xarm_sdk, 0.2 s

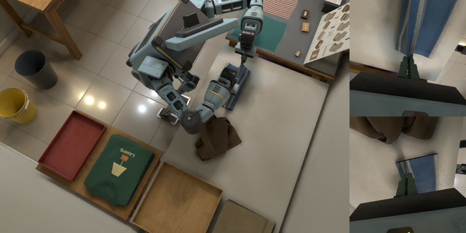R 449 -125 127, 10 0 -99, -99 0 -10, 3. L 445 137 129, 10 -1 -99, -99 0 -10, 4. Base. Camera 548 -854 1543, -20 31 -93, 89 46 -4
right.set_servo_cartesian([448.9, -124.7, 127.4, -174.2, -0.2, -90.1])
right.set_gripper_position(27)
left.set_servo_cartesian([445.0, 136.7, 129.4, -174.1, -0.4, -90.0])
left.set_gripper_position(31)
base.move(0.0, 0.0, 0.0)

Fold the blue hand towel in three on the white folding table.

right.set_servo_cartesian([426.7, -124.5, 115.4, -173.7, -0.2, -90.1])
right.set_gripper_position(48)
left.set_servo_cartesian([422.8, 136.9, 117.3, -173.1, -0.3, -90.5])
left.set_gripper_position(0)
